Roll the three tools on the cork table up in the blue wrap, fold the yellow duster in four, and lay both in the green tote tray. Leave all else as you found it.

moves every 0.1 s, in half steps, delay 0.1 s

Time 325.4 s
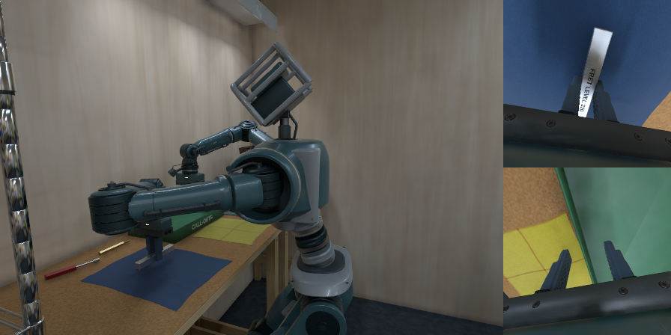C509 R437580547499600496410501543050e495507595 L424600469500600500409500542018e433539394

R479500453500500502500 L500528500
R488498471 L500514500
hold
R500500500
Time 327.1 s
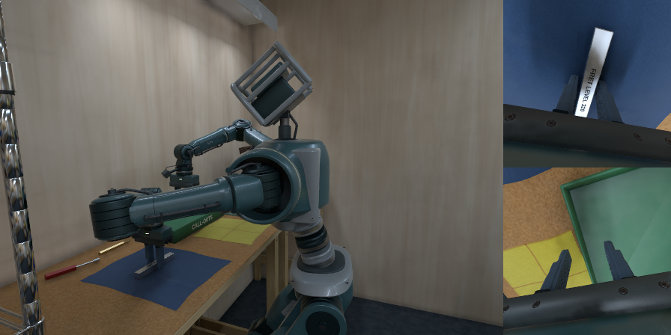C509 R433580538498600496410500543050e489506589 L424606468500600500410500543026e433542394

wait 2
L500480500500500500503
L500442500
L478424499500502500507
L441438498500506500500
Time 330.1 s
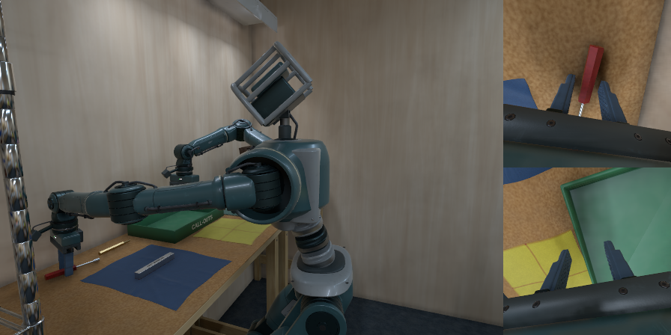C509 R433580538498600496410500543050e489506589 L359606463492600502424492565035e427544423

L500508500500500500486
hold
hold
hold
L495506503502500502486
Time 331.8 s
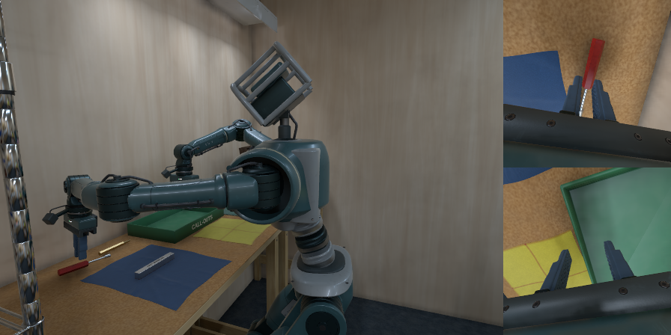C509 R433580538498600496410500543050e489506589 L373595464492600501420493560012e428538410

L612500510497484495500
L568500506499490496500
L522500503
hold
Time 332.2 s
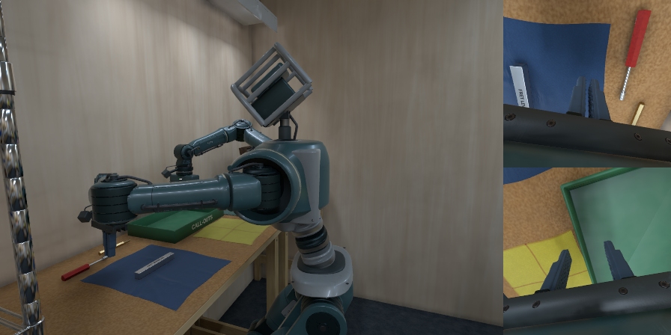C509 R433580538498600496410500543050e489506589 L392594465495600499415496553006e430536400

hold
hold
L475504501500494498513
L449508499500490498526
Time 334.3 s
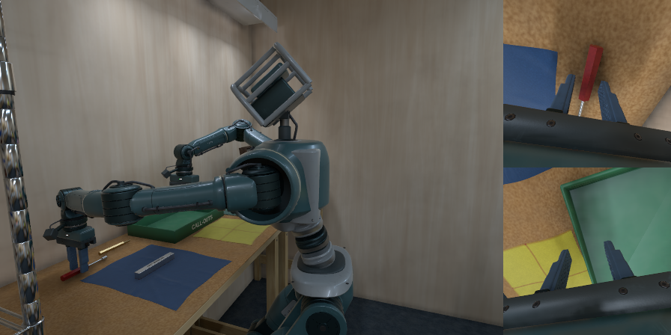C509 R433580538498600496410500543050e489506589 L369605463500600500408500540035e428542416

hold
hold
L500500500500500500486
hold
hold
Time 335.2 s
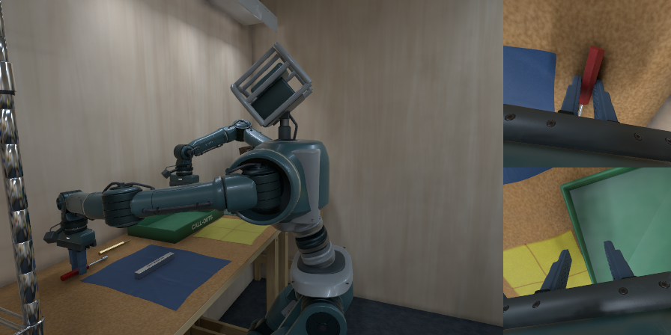C509 R433580538498600496410500543050e489506589 L369606463500600500408500540019e428543416

hold
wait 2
L504470501
L514444501
L536440504
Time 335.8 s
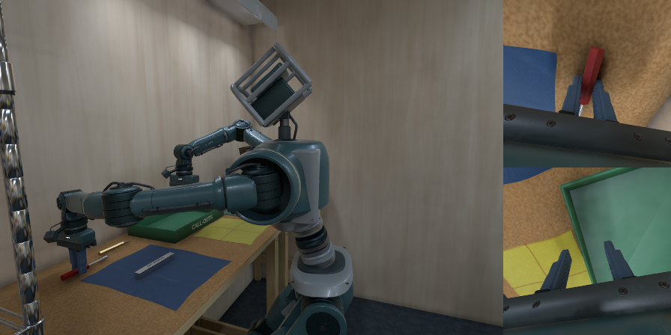C509 R433580538498600496410500543050e489506589 L369604463500600500408500540017e428542416

L562458505
L592476509500502498500
L614490512
L624498512500502498500
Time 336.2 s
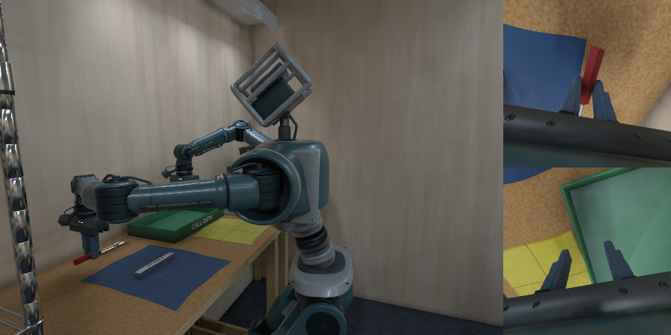C509 R433580538498600496410500543050e489506589 L382595464499600500409499540017e429538405

L622500512500504498500
L610508511
L590520509e505500485
L556540506e504512493
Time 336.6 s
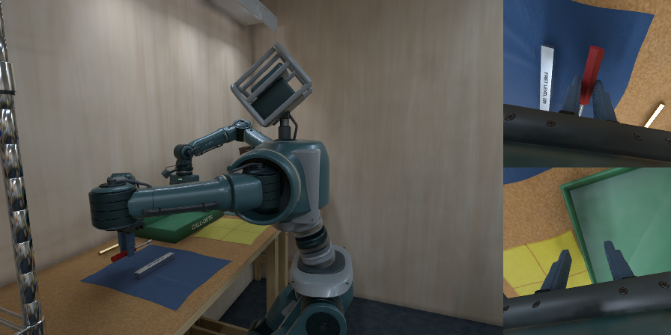C509 R433580538498600496410500543050e489506589 L404594466499600500409499542017e432538395

L524550503e502524498
L506546501e499518504
L502532500e500512502
L500514500
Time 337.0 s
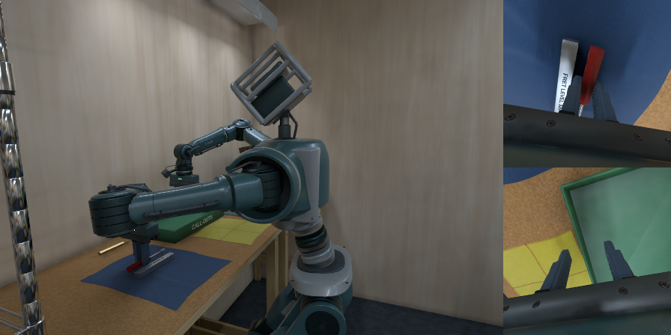C509 R433580538498600496410500543050e489506589 L415604467500600500409500542017e433541395

hold
hold
hold
L500500500500502500510
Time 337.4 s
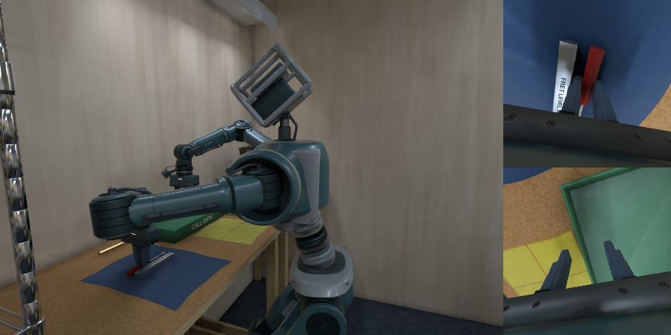C509 R433580538498600496410500543050e489506589 L414606467500600500409500542017e433542395

L500500500500502500508
L500500500500500500500
hold
L502494500
L500464500
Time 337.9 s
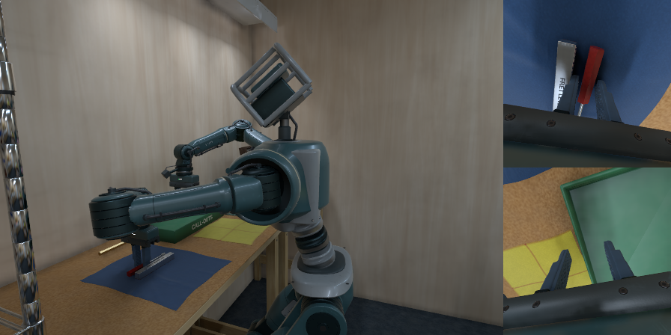C509 R433580538498600496410500543050e489506589 L414606467500600500410500543025e433542395

L495434503500500500509
L478428524502500502500
L459444550501500504510
L437468574503500505500
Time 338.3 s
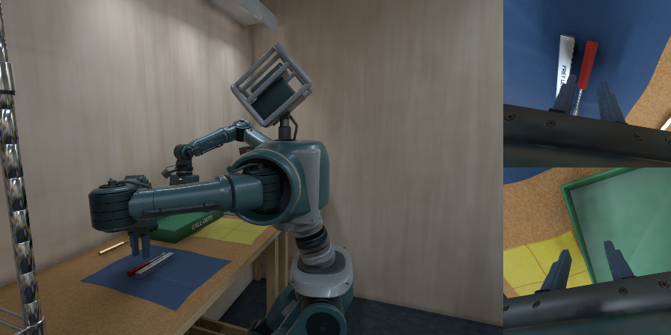C509 R433580538498600496410500543050e489506589 L413595469499600501410499543034e432537396

L423488590503498507504
L418496597505498507500
L417496599505500507504
L418498595505500507500
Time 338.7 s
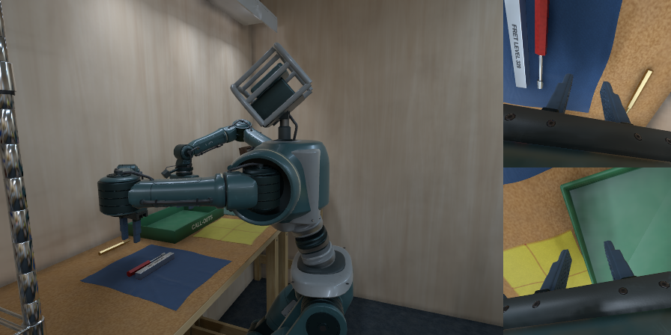C509 R433580538498600496410500543050e489506589 L398590487496600503409495542042e427536415

L421500592504500509500
L435516572504500509500
L453534549
L471538522503500505500
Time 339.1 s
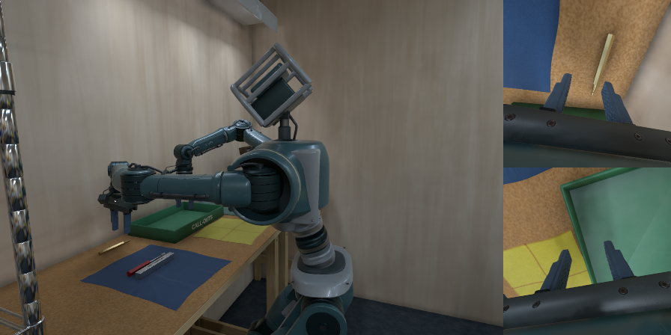C509 R433580538498600496410500543050e489506589 L382591506491599506410490542046e429536440

L486530507502500502503
L496518499
hold
hold
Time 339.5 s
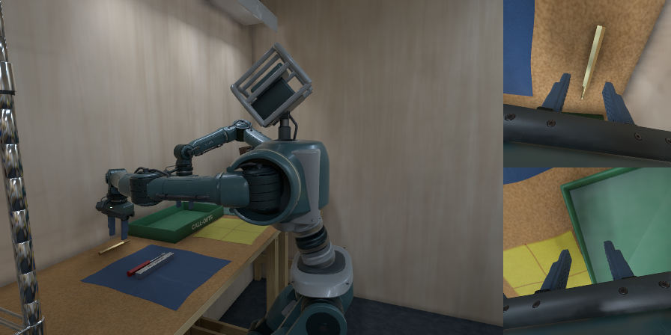C509 R433580538498600496410500543050e489506589 L378597509490599507410488542049e431540447

hold
hold
hold
L492516490500500500482
L485530483
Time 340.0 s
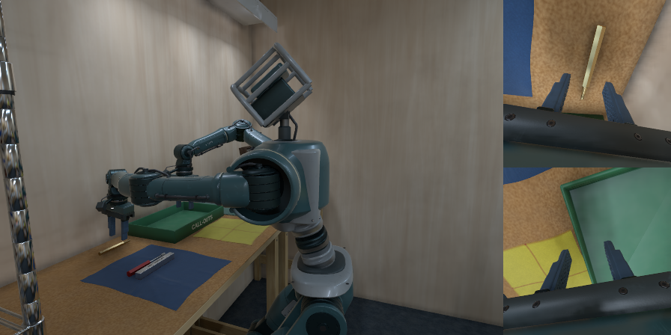C509 R433580538498600496410500543050e489506589 L378597509490599507410488542049e431540446

L487532483
L493524492
L497522497
L500522500
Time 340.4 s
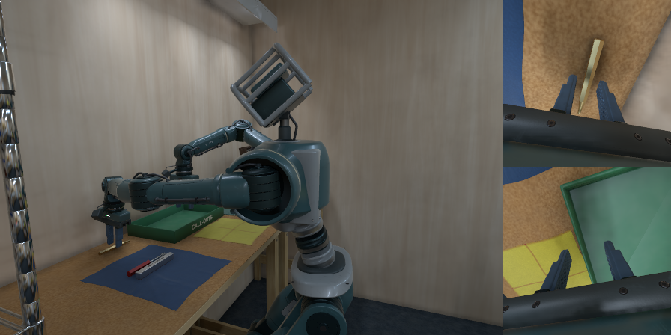C509 R433580538498600496410500543050e489506589 L376603506490599507410488542031e430543445

L500514500
hold
hold
L500500500500500500486
hold
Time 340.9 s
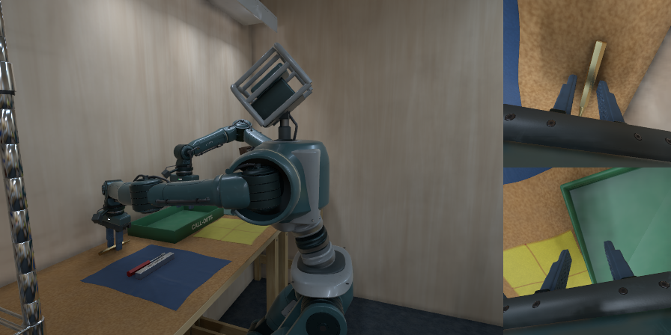C509 R433580538498600496410500543050e489506589 L376606506490599507410488542031e431544446

hold
hold
L500502500500500500483
hold
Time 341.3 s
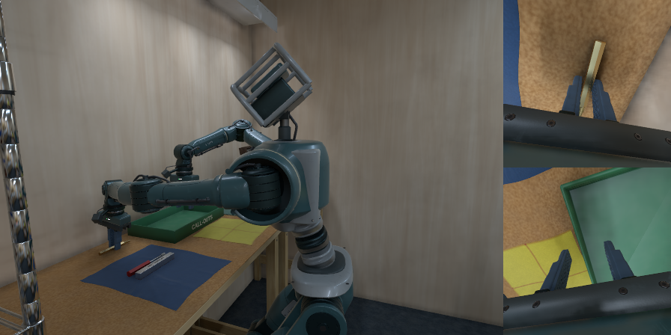C509 R433580538498600496410500543050e489506589 L376606506490599507410488542017e431544446

hold
hold
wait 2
L505474497
L510450490
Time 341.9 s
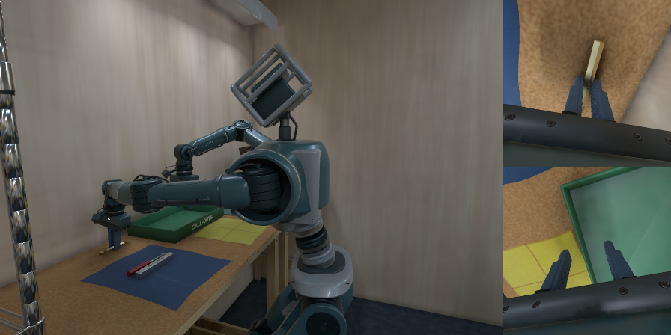C509 R433580538498600496410500543050e489506589 L376606506490599507410488542013e431544446

L526444475500500498500
L548460455499500496500
L569478435497500493500
L584490424496500491500
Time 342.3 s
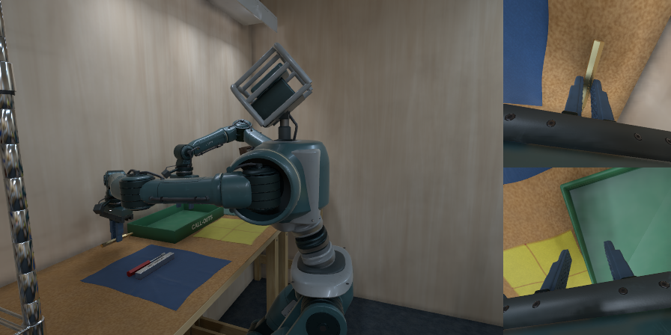C509 R433580538498600496410500543050e489506589 L382596501491599506410489542013e428539434

L593496418494500489500
L593500420494502489500
L583506426496502491500
L568516439498500491500e515502432
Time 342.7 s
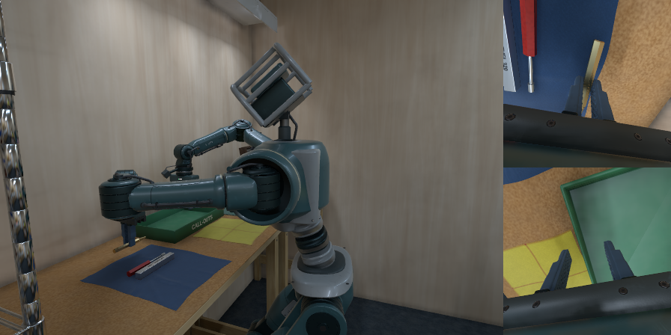C509 R433580538498600496410500543050e489506589 L400595484497600503410496543013e428538412

L543536462497500493500e511510459
L518550483e505520485
L505544497e503520497
L500526500e500510502
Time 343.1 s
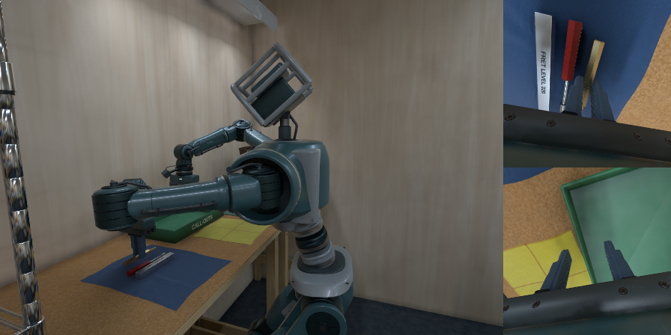C509 R433580538498600496410500543050e489506589 L410602475501600502410500543013e430541402

L500512500
L500504500
hold
hold
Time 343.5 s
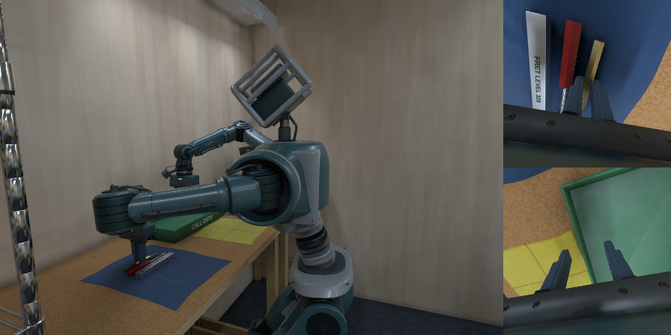C509 R433580538498600496410500543050e489506589 L410605475501600501410500543013e430542402

L500500500500500500510
L500500500500500500507
hold
hold
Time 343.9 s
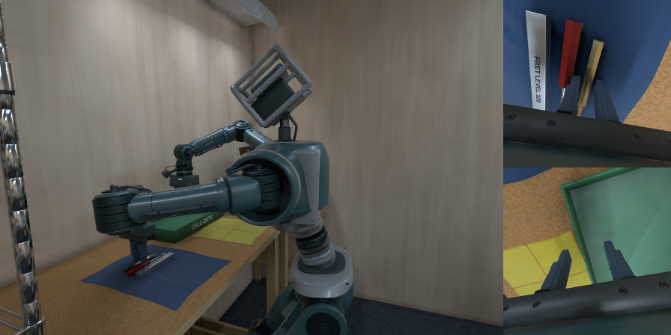C509 R433580538498600496410500543050e489506589 L410605475501600502410500543023e430542402

L500496500
L500478500
L500456500500500500508
L495440497
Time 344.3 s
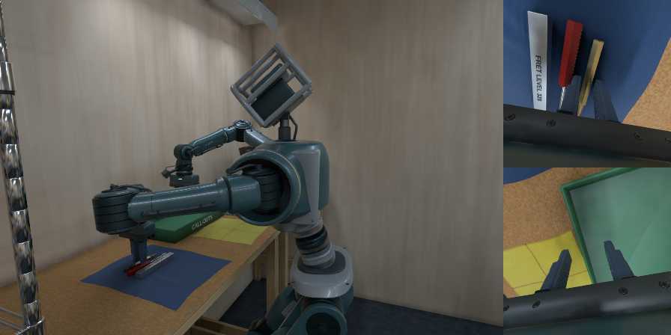C509 R433580538498600496410500543050e489506589 L410604475501600501410500543020e430541402

R495502495 L486438489500500500509
R471510465 L467454474
R445518433 L449476462502500500506
R431524414 L436490454502500498500
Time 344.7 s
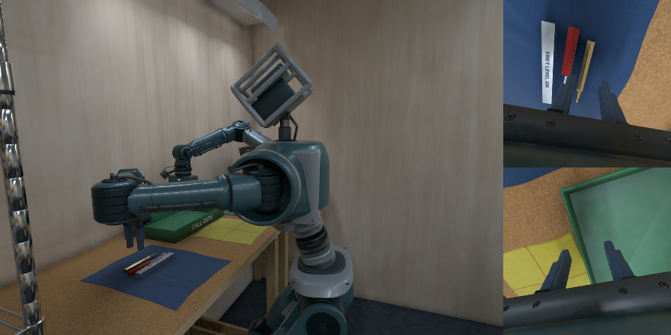C509 R432580537498600496410500543050e486507587 L408592473501600502410500543035e430536400

R425526410e423518412 L433494449502500498507
R423526410e429522403 L431496448
R427526411 L435498451
R447520433 L453498463
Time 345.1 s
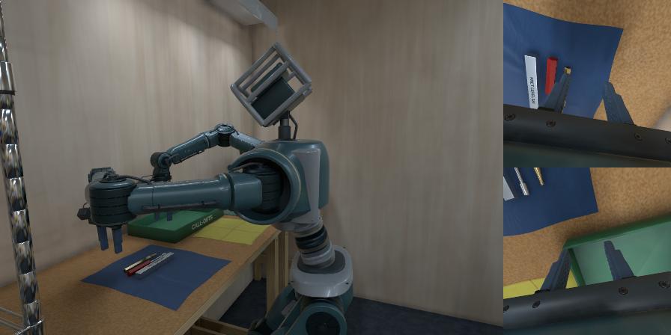C509 R415586516499600496410500543050e469511568 L392590462502600504410500543048e432535396

R467510462 L472496480502500500500
R485504485 L489498494
L497500497500500500503
hold
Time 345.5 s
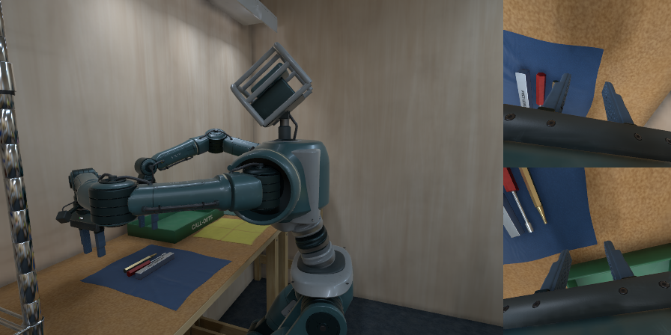C509 R407589507499600496410500543050e463515557 L385589456502600504410500543048e432536396

hold
hold
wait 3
L502502502
hold
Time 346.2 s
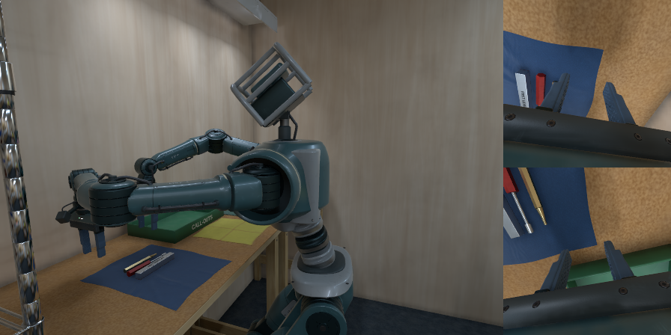C509 R407589506498600496410500543050e463515557 L385589456502600504410500543051e432536396

hold
hold
R498526500 L495524503
R496550499 L491550506
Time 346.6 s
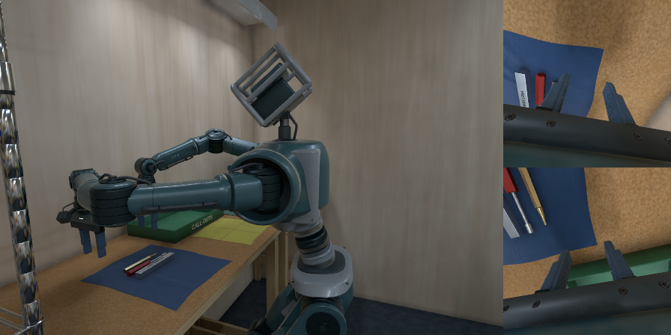C509 R407590506498600496410500543050e463515557 L385590457502600504410500543051e432536396

R496560499 L489560506
R497554497 L491554504
R498546498 L495546503
R500538500 L500538502
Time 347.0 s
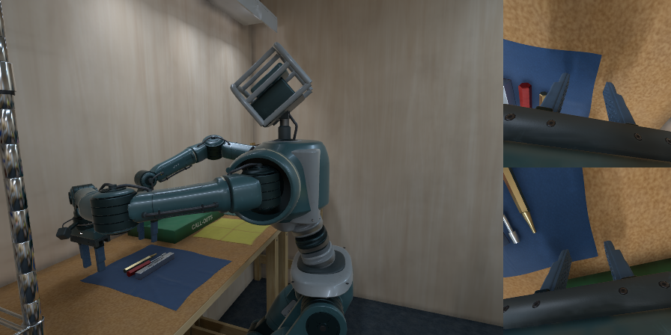C509 R406602506498600496410500543050e461522556 L383602458502600504410500543051e431541399

R500528500500502500500 L500528500
R500518500 L500518500
R500508500
hold
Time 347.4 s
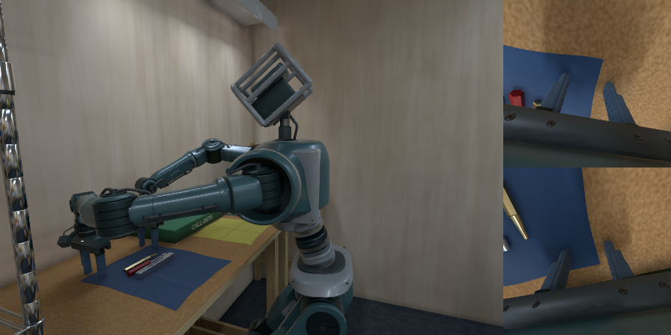C509 R406607506498600496410500544050e460525555 L383606458502600504410500543051e431543399

hold
R498502500
R498504500500500500490 L500510498500500500489
R502506498 L505510497
R507506497500500500483 L507510497502500502484
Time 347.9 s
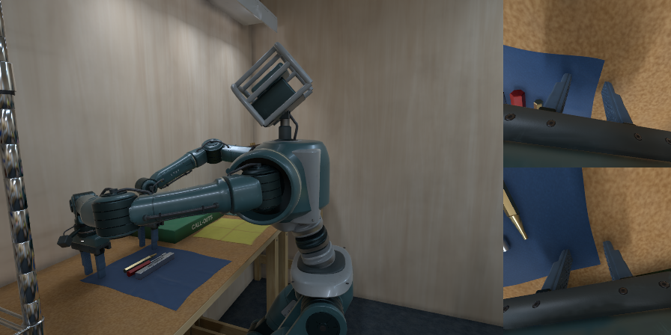C509 R407607506498600496410500544047e460526555 L383606458502600504410501543046e431543400

R507504497 L507510495
R507504497500500500490 L507510495502500500490
R507506495 L509510494500500500490
R507504497502500502490 L507510495500500500490
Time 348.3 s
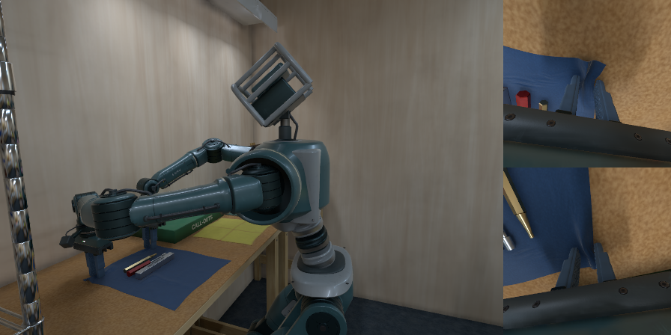C509 R409607505498600496410501544021e460525555 L385606457502600504410500543020e432543397

R509504496500500500490 L509510494500500500490
R507506497500500500494 L509510494500500500494
R509506496500500500495 L509510494500500500495
R509506496 L509510496
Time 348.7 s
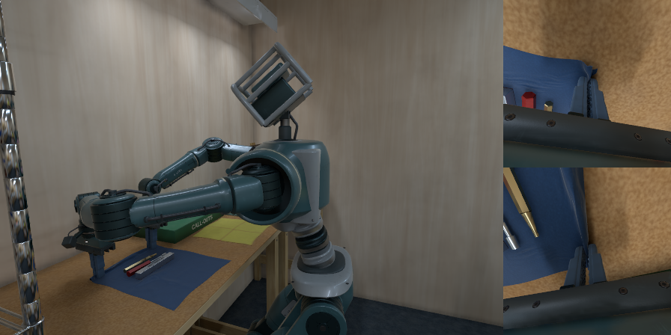C509 R410607504498600496410500544002e461524556 L387606456501600504410500543002e432543396

R507506497500500498495 L507510495
hold
hold
R514484493 L514488491
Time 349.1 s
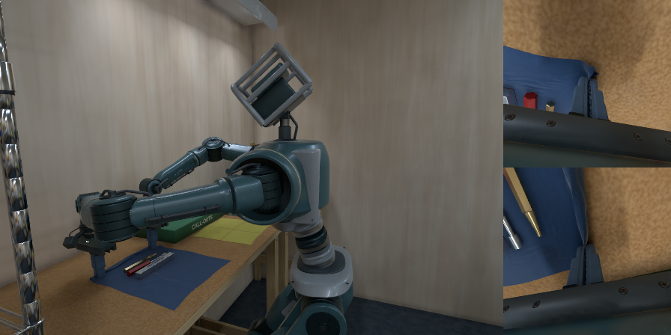C509 R411607504498600496410500544002e461524556 L388606456501600504410499543002e433543394

R525464487 L523468487
R530452486 L525452487
R534456485e511458504 L530454486
R539466482500500500500 L539464482
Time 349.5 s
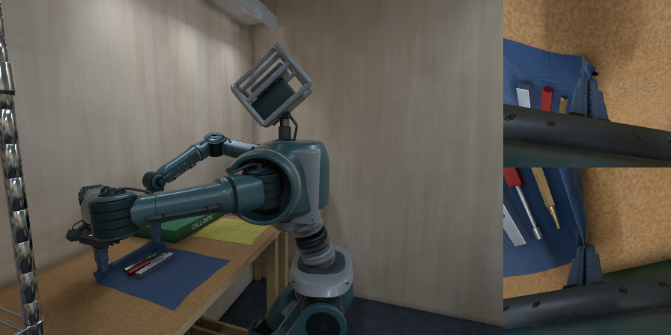C509 R416600501498600496410500543002e462519557 L392599453501600504410499543002e434541390

R546476475 L546474477
R553484472 L553486474
R557492471 L557492473
R555500473 L555500473
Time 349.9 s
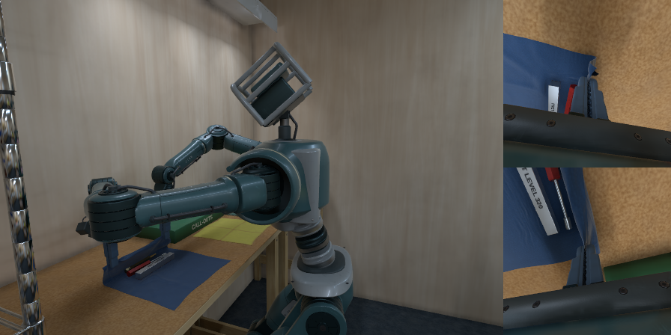C509 R427595496498600496410500544002e464512558 L403594449501600504410499543002e439538382

R551508474 L550508476
R543516479 L543516481
R536522483 L536522483e520502476
R532526484 L532526484e516500481
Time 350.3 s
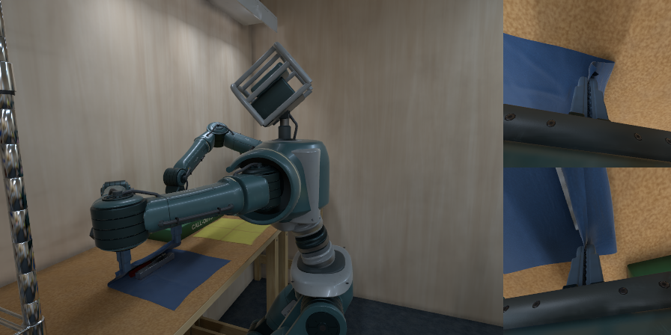C509 R437597491498600496410500543002e465509556 L413597444501600504410499543002e444539374

R528528485 L527526487500500498500
R516518491 L518518492
R507506497
hold
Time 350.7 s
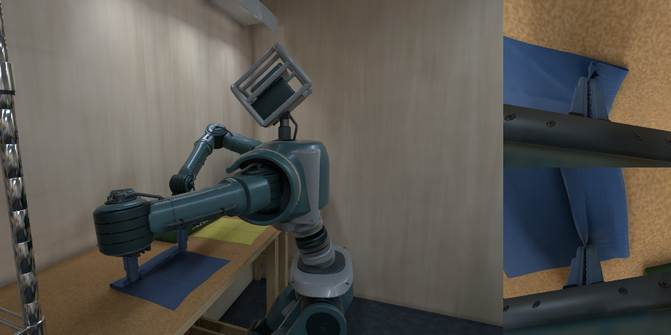C509 R442601489498600496410500544002e464510554 L418601441502600504410500543002e447539371

hold
R505502497500500502522 L505502497500500500522
R511502494500500502528 L511502494500500500527
R523494489 L523496489
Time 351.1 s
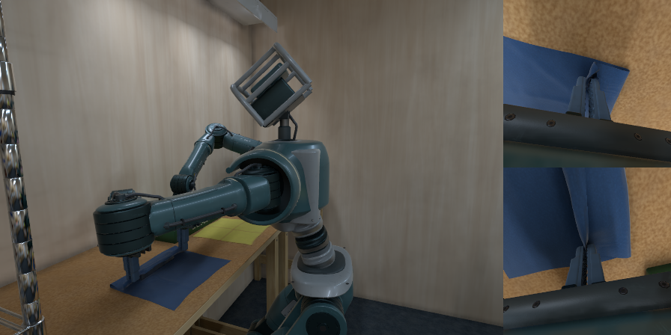C509 R443602488498600496410500544008e464510554 L418601441502600504410500543011e448539370

R534480485500500500537e506476489 L534482485500500500534
R546454485e515460497 L544454487
R557436494e525450509 L552434497500502500500
R570450525500506498500e534452534 L563450530500506500500
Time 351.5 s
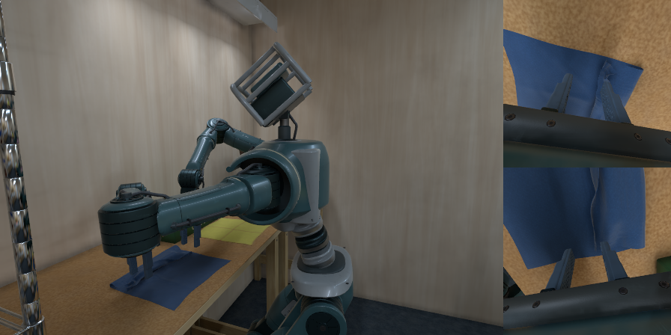C509 R451595486497600496410499544044e465505552 L426594438502600504410499543047e452538366

R575478553498510498500e539464549 L565478559500510500500
R559496549498508500500e532478544 L549494558498508498500
R536500532500504500500 L531498535498506498500
R516500514 L515500515
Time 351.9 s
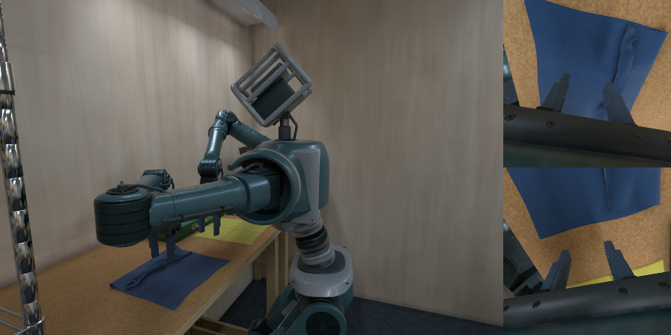C509 R465590495497600495412500548050e473497561 L438589448502600504412500548050e447535371

hold
hold
hold
hold
B495505503
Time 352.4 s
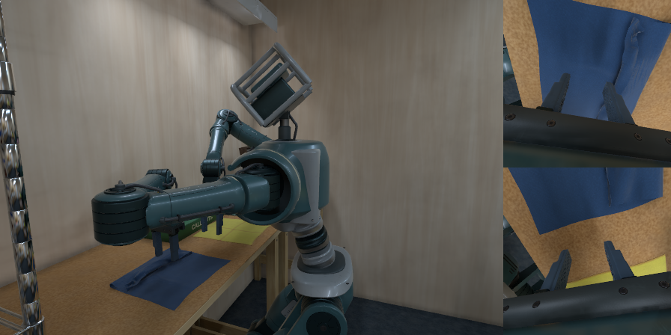C509 R466590496498600496413500548050e474496562 L439589450502600504413500549050e446536373

B487513507
B478521512
B472526515
L500500498 B471527515
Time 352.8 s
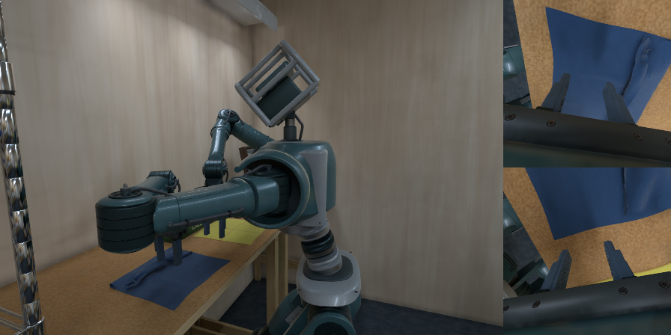C509 R470590486498600496411500546050e476496555 L444590439502600504412500547050e451536365

B474524514
R500500502 B481518511
B490510506
hold
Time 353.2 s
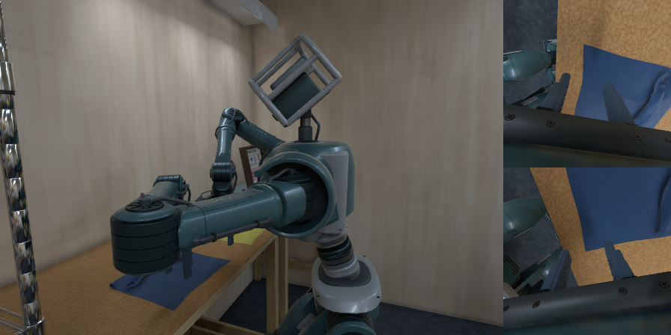C509 R477590473498600496410500543050e481496540 L453590425502600504410500544050e464536349

hold
hold
hold
hold
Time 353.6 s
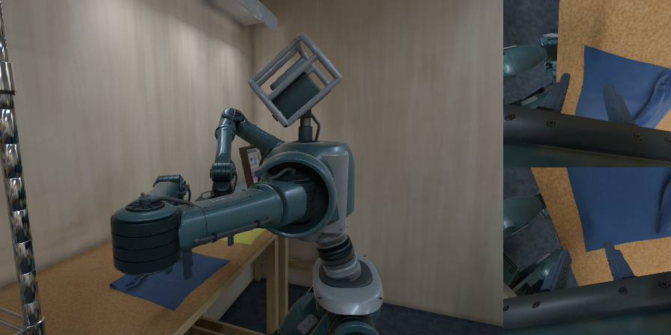C509 R477590472498600496410500543050e481496539 L453590424502600504410500543050e465536348

hold
R498526502 L496526501
R496552501 L493550503
R494560501 L494558501
R496554501 L494552501
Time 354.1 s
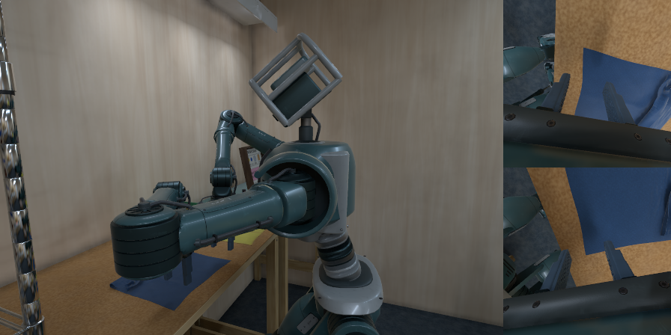C509 R476595472498600496410500543050e479499538 L452595425502600504410500543050e464538348

R498546502 L496544501
R498538502 L498536500
R498526500 L500526500
R500516500 L500518500
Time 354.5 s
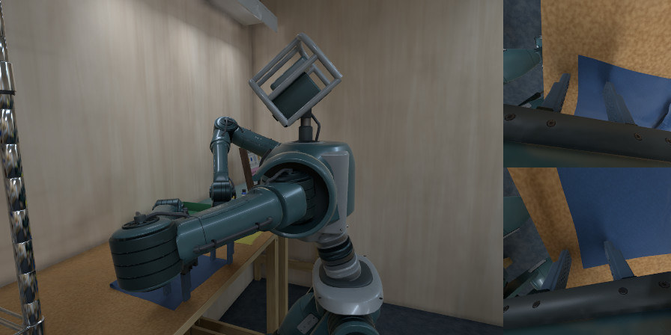C509 R476606472498600496410500543050e475505535 L451605425502600504410500543050e464542349

R502508500
R500506500500500498490 L500506500500500500490
R498506502 L498506502
R495506503500500498484 L495506503500500498486
